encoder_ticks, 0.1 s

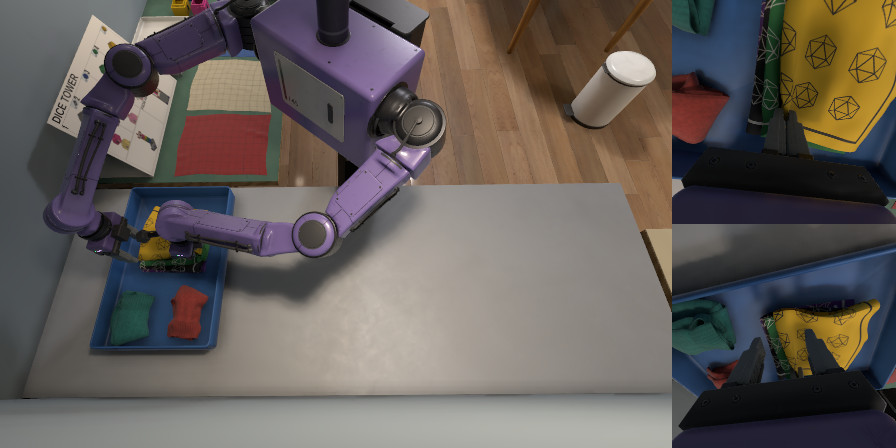R joints 94 20 56 49 -32 -84 -86, 633 -201 877, -9 10 -99, -75 -66 0, 57. L joints 66 -1 95 61 39 84 -10, 542 -107 829, 15 -17 -97, -76 -65 0, 6. Torso joints 778. Base. Camera 519 434 1757, -30 -29 -91, -67 75 -1
3114,2276,2687,2608,1680,1088,1067,57,2804,2032,3131,2745,2490,3009,1935,6,778,0,0,2048

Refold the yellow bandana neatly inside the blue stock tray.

3114,2276,2687,2608,1680,1088,1067,57,2810,2033,3131,2752,2490,3016,1937,5,778,0,0,2048
